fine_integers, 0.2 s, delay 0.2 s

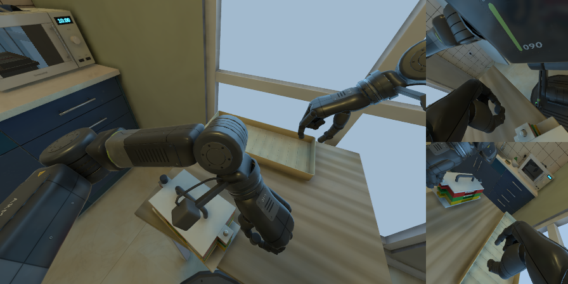R 453 -301 992, 0 0 -100, 37 93 0, 20, tips 15 23 124, 15 71 125, 6 43 74, -10 41 66, -22 39 59. L 238 -102 919, 0 0 -100, 66 75 0, 6, tips 15 -32 124, 15 -61 125, 7 -45 63, -10 -42 56, -22 -42 51. Base. Head -3 35. Camera 160 -8 1271, 71 -5 -70, -6 -100 1
45274,-30084,99203,-5911,-30844,-12,1960,1476,2256,12423,1530,7086,12524,645,4346,7377,-975,4050,6557,-2161,3933,5914,23784,-10199,91910,11009,29389,-14,565,1509,-3219,12391,1549,-6091,12503,673,-4478,6258,-1008,-4234,5616,-2180,-4177,5124,0,0,0,-595,6137

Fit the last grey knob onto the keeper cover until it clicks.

45286,-30025,99258,-5912,-30848,-15,1969,1550,2238,12427,1515,7070,12523,642,4347,7387,-976,4048,6564,-2064,3881,5893,25245,-5199,94131,11020,29424,23,0,1703,-4894,11858,1846,-4586,11965,671,-4479,6249,-1017,-4261,5583,-2112,-4090,5188,4,2,0,-583,6118
